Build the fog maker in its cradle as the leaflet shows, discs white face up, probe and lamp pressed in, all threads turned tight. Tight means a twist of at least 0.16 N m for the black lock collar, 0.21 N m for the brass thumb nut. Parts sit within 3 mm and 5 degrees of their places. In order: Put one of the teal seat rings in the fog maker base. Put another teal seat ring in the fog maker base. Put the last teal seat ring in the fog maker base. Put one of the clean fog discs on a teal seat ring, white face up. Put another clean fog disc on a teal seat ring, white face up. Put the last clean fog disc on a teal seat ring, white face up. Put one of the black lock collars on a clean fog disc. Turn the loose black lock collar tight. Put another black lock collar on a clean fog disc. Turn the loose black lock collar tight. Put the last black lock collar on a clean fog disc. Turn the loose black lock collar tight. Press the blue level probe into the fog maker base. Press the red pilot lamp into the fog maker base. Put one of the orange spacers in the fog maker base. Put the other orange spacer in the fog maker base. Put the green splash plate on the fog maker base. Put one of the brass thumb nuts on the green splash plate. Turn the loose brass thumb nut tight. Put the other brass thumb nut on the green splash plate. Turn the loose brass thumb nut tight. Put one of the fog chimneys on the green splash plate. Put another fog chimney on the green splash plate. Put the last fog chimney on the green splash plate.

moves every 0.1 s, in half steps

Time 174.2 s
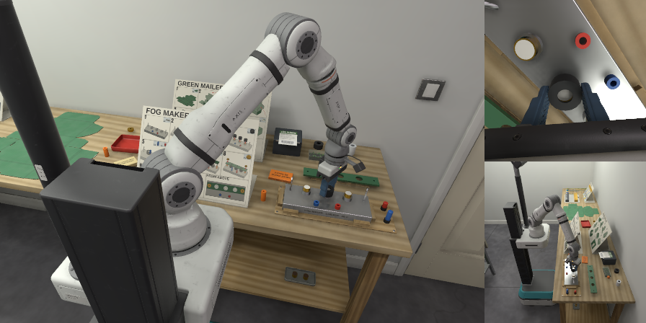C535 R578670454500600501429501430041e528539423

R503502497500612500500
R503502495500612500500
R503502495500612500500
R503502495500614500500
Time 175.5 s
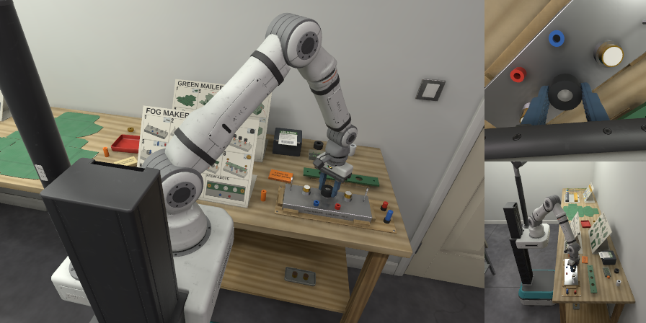C535 R578670454501600501433500574041e528539423

hold
hold
R500500500500496500500
R500498500500462500500
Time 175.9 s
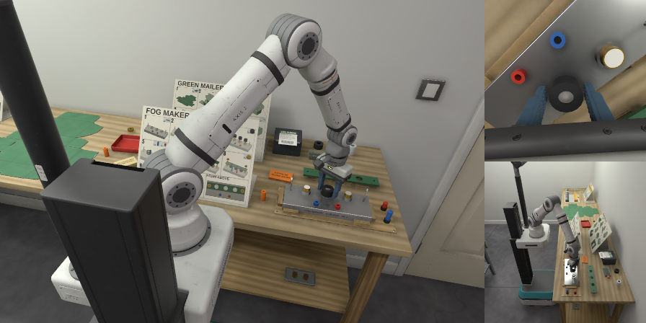C535 R578670454500600500432500574049e528539423

R500498500500420500500
R500498500500392500500
R500500500500386500500
R500500500501386502500
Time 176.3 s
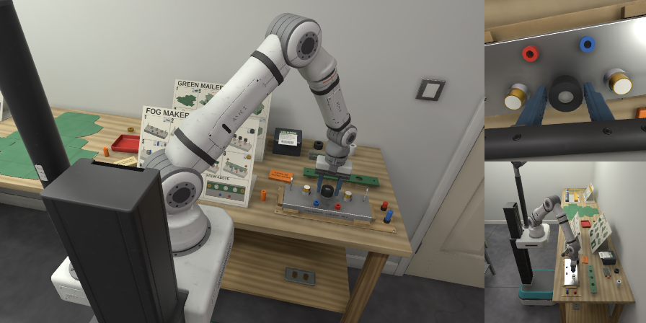C535 R578670454501600500402501518049e528539423

R500500500501386502500
R500500500500386500500
R500500500500386500500
R500498500500386500500
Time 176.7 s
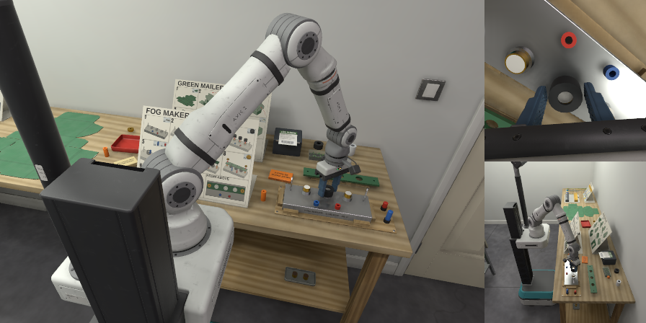C535 R578670454501600500413501451049e528539423

R500498500501388502500
R500500500501388502500
R500500500500386500500
R500500500500386500500
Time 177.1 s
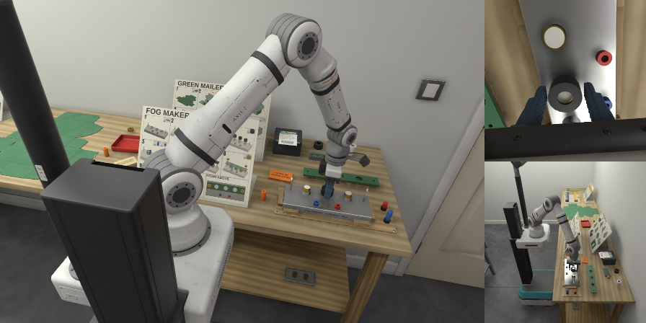C535 R578670454500600500483500402049e528539423

R500498500500386500500
R500500500500386500500
R500500500500386500500
R499500498500386500500
